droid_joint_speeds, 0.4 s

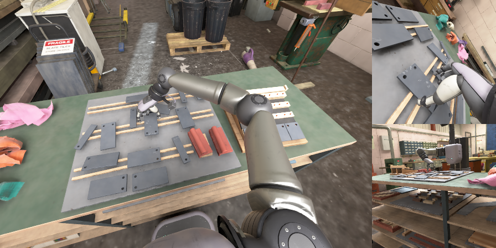R joints 92 27 87 76 -61 -62 -49, 533 38 876, -1 1 -100, 0 100 1, 45, tips 13 0 105, 13 79 105, 5 36 62, -8 34 55. Torso joints 678. Base. Head -14 53. Camera 123 -20 1343, 59 -15 -80, -25 -97 0

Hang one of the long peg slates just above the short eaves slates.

[-0.03, 0.05, -0.08, 0.10, -0.08, 0.17, 0.11, 0.43, 0.000, 0.000, 0.000, 0.000, 0.000, 0.000, 0.000, 0.000, 0.000, 0.000, 0.000, 0.000, 0.000, 0.000, 0.000, 0.000, 0.00, 0.00]
